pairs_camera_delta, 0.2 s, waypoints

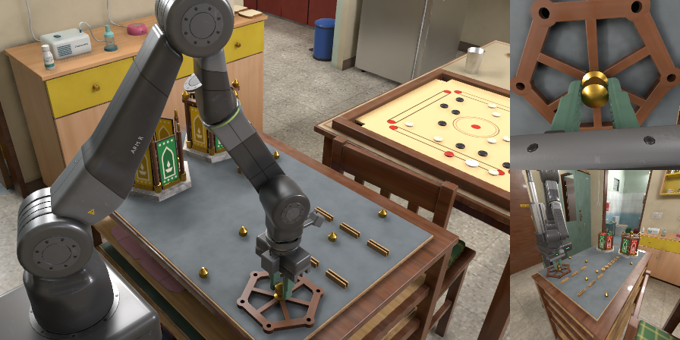R 54 246 1050, -1 83 55, 67 41 -62, 25. Base. Camera 830, 0 -83 -55

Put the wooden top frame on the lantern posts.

position x=+0 y=-2 z=-1 grip=-25 | base forward=+0 left=+0 turn_left=+0.0
